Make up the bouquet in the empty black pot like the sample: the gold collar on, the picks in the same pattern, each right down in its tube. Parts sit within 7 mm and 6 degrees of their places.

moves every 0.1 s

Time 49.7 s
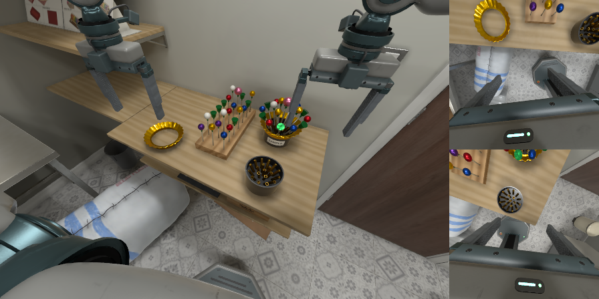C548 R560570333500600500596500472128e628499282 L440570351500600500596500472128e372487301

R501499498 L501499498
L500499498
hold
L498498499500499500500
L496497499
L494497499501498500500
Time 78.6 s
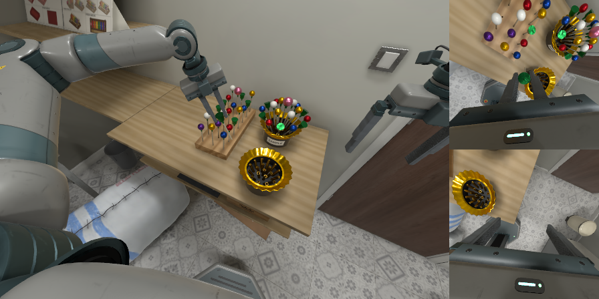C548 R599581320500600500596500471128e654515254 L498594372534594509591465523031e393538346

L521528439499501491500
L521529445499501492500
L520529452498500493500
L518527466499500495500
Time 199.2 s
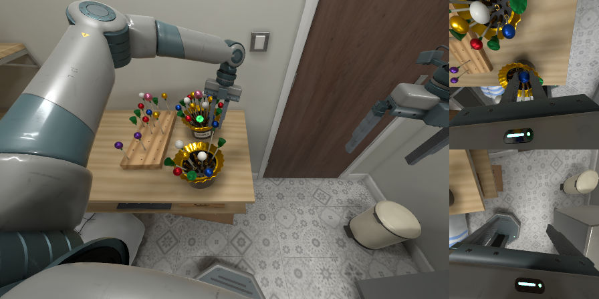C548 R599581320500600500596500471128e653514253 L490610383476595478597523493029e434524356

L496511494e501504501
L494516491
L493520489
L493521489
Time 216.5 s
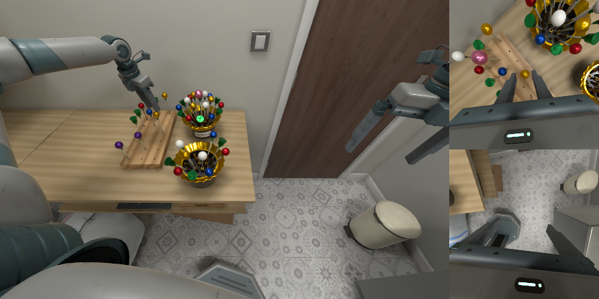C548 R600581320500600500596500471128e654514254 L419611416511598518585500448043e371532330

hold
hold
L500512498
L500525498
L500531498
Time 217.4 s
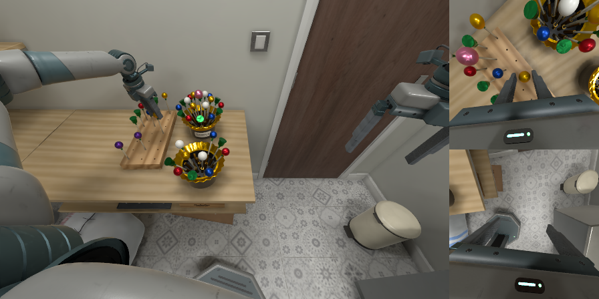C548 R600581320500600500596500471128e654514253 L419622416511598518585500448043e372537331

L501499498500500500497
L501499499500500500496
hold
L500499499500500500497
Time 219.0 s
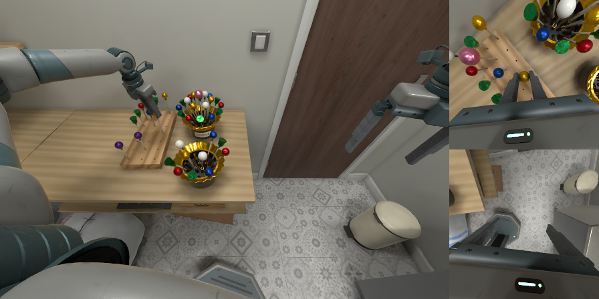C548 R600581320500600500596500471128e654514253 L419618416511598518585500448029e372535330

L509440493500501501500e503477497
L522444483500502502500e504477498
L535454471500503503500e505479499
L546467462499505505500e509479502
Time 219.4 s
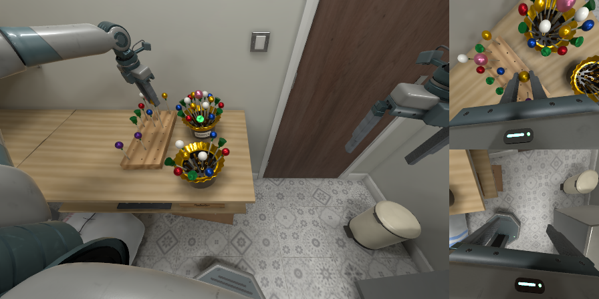C548 R600581320500600500596500471128e654514254 L425600412510598518584501446029e372528329

L551477458499505505500e513479505
L554483456499506505500
L555488455499506505500
L555491455499506506500
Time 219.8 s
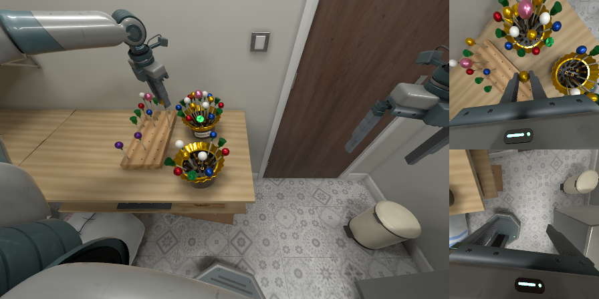C548 R600581320500600500596500471128e654514254 L442593398505598517581506441029e375521330

L555493455499506506500e530478516
L556495455499507506500
L556497454499507505500
L556499453499507505500
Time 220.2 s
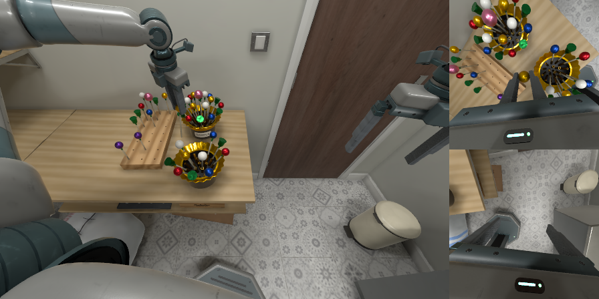C548 R600581320500600500596500471128e654514254 L461592384499599517575512435029e385514335

L555501453499506505500e547479520
L554503453499506505500e552479520
L553504454499505504500e555479518
L550508455499505504500
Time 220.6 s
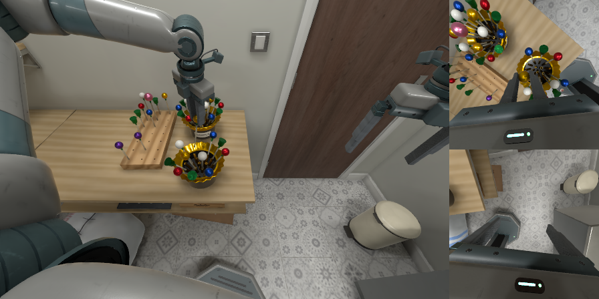C548 R600581320500600500596500471128e654514254 L479593368494598517570516430029e402507341

L544511459499504503500
L531516469
L517519479
L506515489
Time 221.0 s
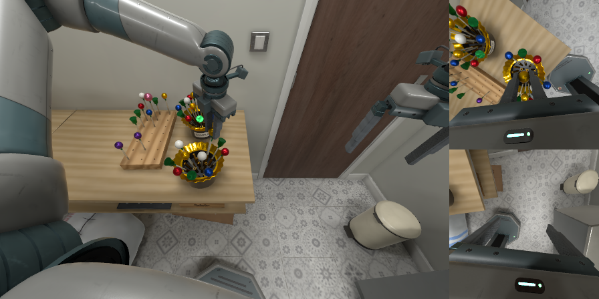C548 R599581320500600500596500471128e653514254 L491597357491598516567518428029e415504346

hold
L499502498
hold
hold
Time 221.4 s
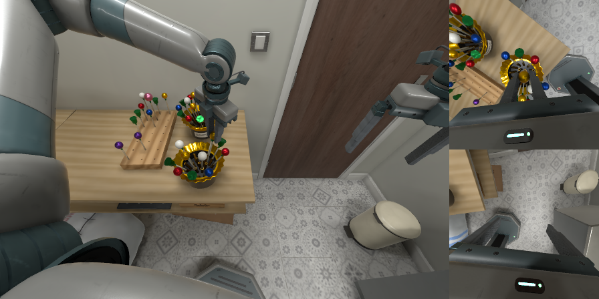C548 R599581320500600500596500471128e653514254 L491600356492598516567517428029e417505346

hold
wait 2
L498499499
hold
hold
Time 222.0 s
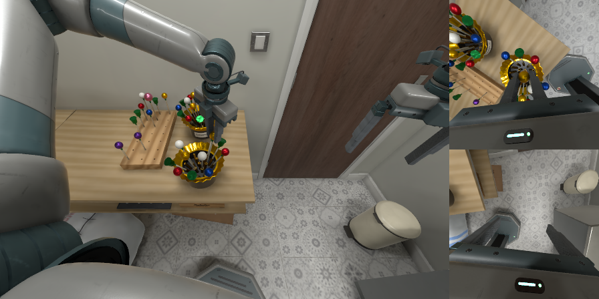C548 R599581320500600500596500471128e653514254 L491600356492598516567517428029e416506346

hold
L498502500
L497505500
L496510499
L495513499
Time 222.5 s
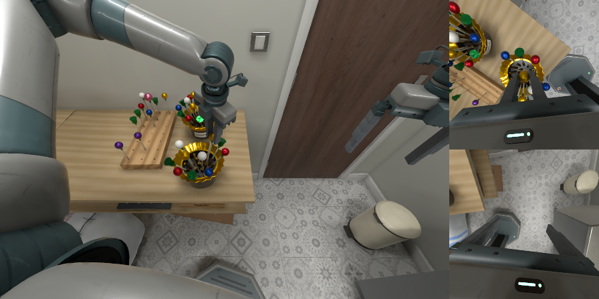C548 R599581320500600500596500471128e653514254 L490602356492598516567517428029e416507347

L494519499
L493522499e501512505
L493524499
L493521499
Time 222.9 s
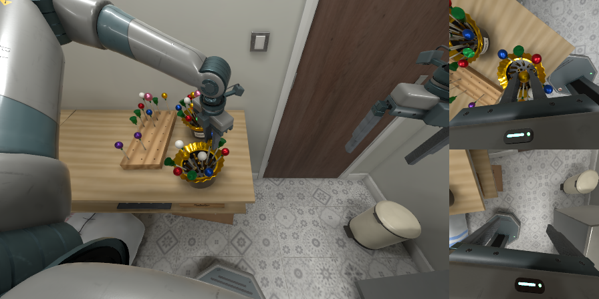C548 R599581320500600500596500471128e653514254 L489609356491598516567517428029e416510348

L495514499
hold
hold
hold
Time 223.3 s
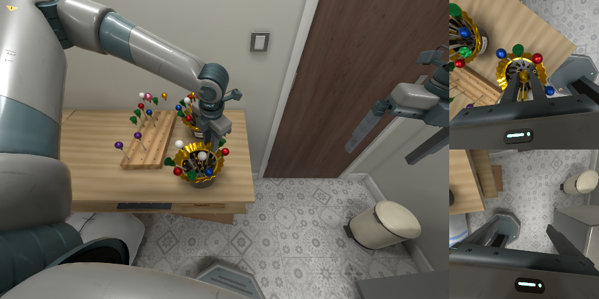C548 R599581320500600500596500471128e653514254 L488612356492598516567517428028e415512349

L499500499500500501512
hold
hold
hold
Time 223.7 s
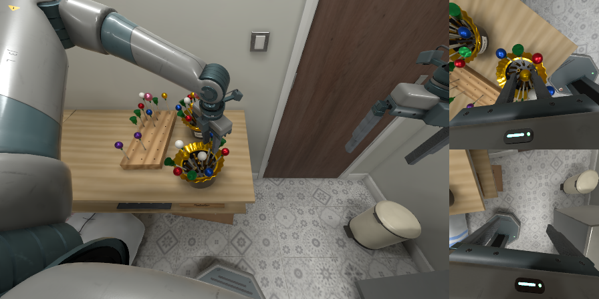C548 R599581320500600500596500471128e653514254 L488612356491598516567518428040e416512349

L500488498
L501468495500500499500
L495451500501499498500
L484445511501497498500e471478480
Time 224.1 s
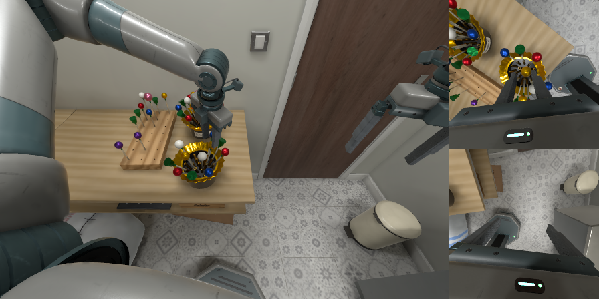C548 R599581320500600500596500471128e653514253 L487602356492598516567518428040e414508347

L470453526501495497500e460486478
L459465538502494496500
L453478546502493496500
L450487550503492496500
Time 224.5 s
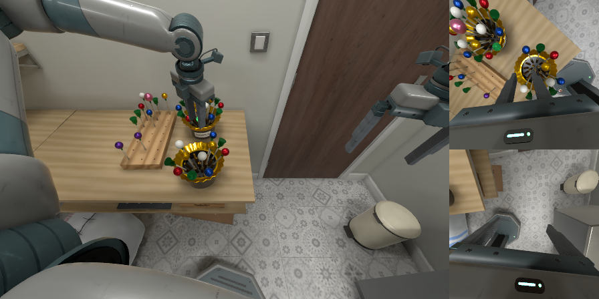C548 R600581320500600500596500471128e654514254 L475591369495598517573515433040e399506340

L450493551503492496503
L449497551503491495500e465519486
L450500551503491495500
L450502551504490495500
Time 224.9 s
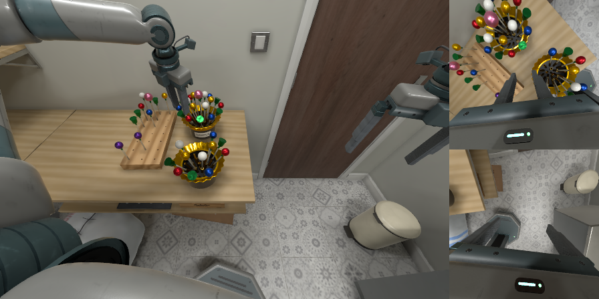C548 R600581320500600500596500471128e654514254 L459590386499598520580512441043e385512334

L450504551504490495503
L450506551504490495500e481519493
L451507552504491495500e486517495
L451507552504491495500e490515497
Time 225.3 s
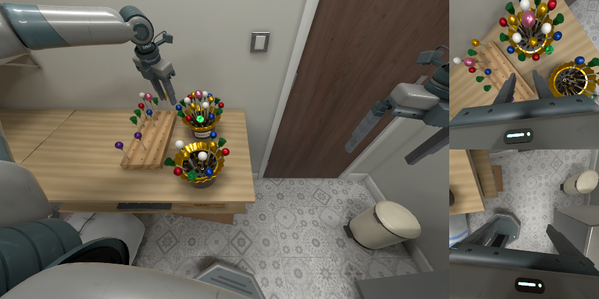C548 R600581320500600500596500471128e654514254 L442592404503597523587509451046e378519331

L451508551504491495505e493516500
L451509551504490495500e497515503
L452509551504491495500
L452511551504491495500
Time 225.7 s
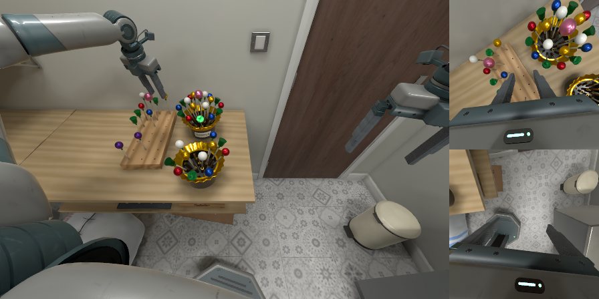C548 R600581320500600500596500471128e654514254 L426595421506596526592505461051e375524331

L453511551503492495500
L452513551503492496500
L454514550503493497500e521517521
L456516548503494498500e527517524
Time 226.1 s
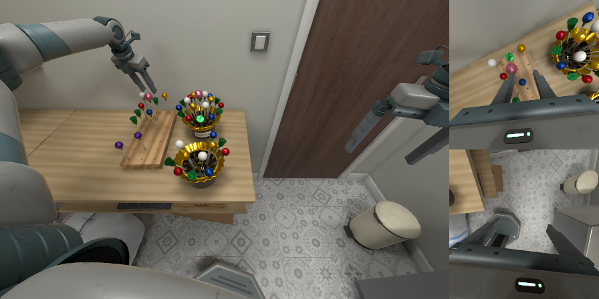C548 R600581320500600500596500471128e654514253 L410600438509595529595501469051e379530335

L466513538503496498500
L480508522
hold
hold
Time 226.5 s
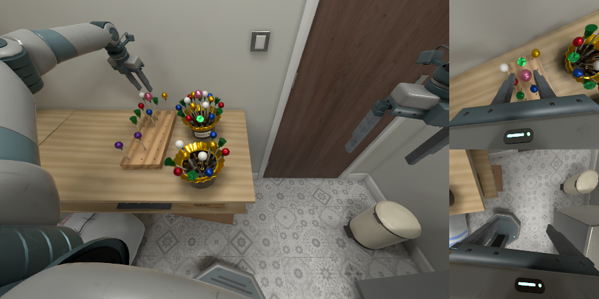C548 R600581320500600500596500471128e654514253 L402603446510595531596499472051e384534340

hold
hold
hold
hold
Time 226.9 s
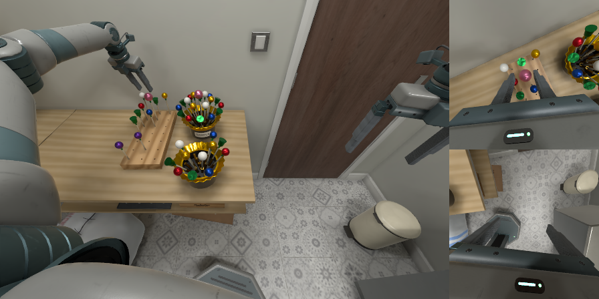C548 R600581320500600500596500471128e654514253 L403603446509594531596500472051e384534340

L502499499
L503498499
hold
hold
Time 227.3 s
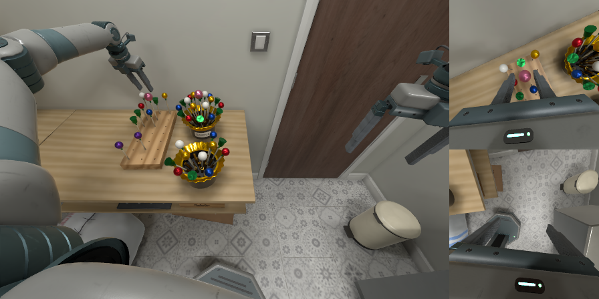C548 R600581320500600500596500471128e654514253 L403603446509594531596500472051e385534340

hold
hold
L500510498
L500521498
L500528498
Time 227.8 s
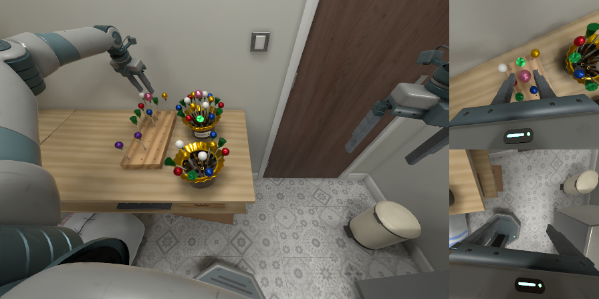C548 R600581320500600500596500471128e654514254 L403606446509595531596500472051e384535341

L500527499
L501521499
L501516499
L501509498
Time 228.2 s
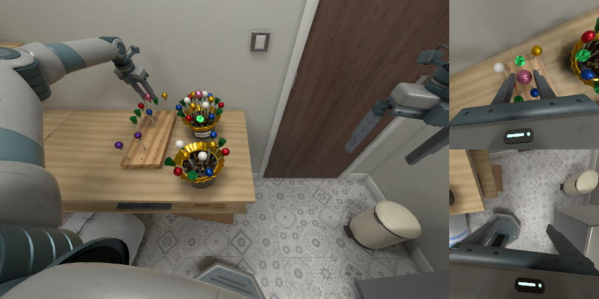C548 R600581320500600500596500471128e654514253 L403615447509595531596500472051e384539341

hold
hold
L501498499500500500497
L501498499500500500496
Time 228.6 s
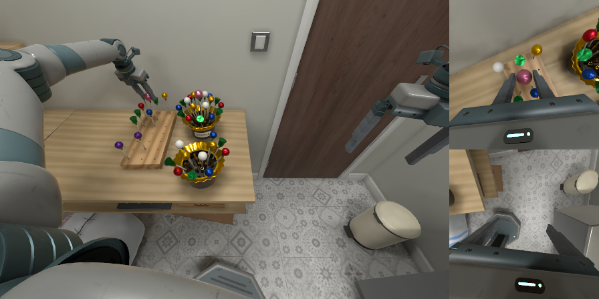C548 R600581320500600500596500471128e654514253 L403615447509595531596500472047e384540341

hold
L501498498500500500497
L500498498
L500498498500500500497
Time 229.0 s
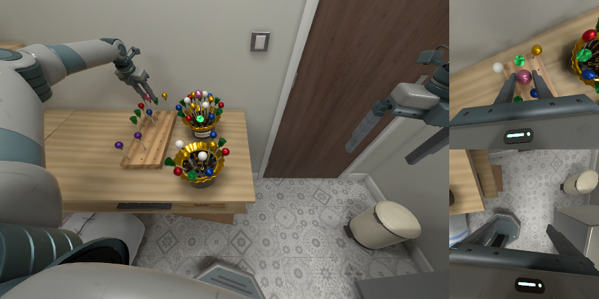C548 R600581320500600500596500471128e654514253 L403615446509595531596500472042e384540341

hold
L500499499500500500497
hold
hold
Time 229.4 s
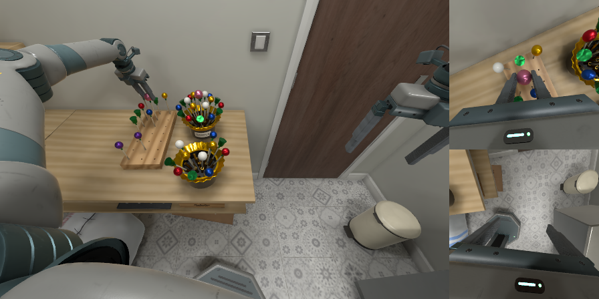C548 R600581320500600500596500471128e654514253 L403615447510595531596500472040e385540341

L501499498
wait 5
L500499498
hold
L499499498
hold
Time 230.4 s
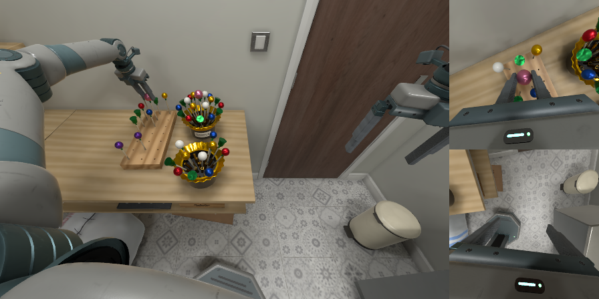C548 R600581320500600500596500471128e654514253 L403615446510595531596500472040e384540341

hold
L500484499e505492502
L500468499e505484500
L502449497501501500500
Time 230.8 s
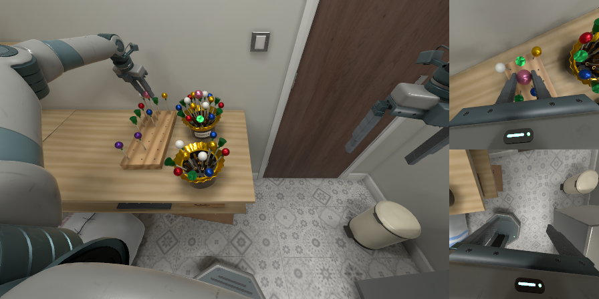C548 R600581320500600500596500471128e654514253 L403610446510595531596500472040e385538341

L505442492500502501500
L516445479500504501500
L527455466500507501500
L536467455500509500500e476481476
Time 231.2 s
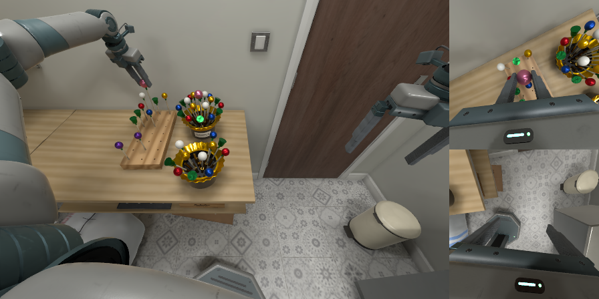C548 R600581320500600500596500471128e654514253 L408593440510594531594501467040e381530337

L540476449500511500500e475486475
L542482446500513500500e477490476
L544486444500514500500e480495480
L545489444500515500500e483497482
